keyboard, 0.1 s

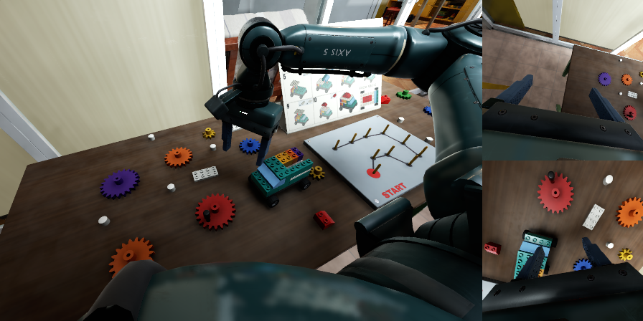R 5 293 311, -11 99 -6, -87 -6 49, 74. L -509 59 50, -25 83 50, 90 1 44, 110. Base. Head -26 46. Camera 399, 0 72 70, 100 0 0

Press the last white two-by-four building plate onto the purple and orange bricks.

R> a9 w2 i1 q4
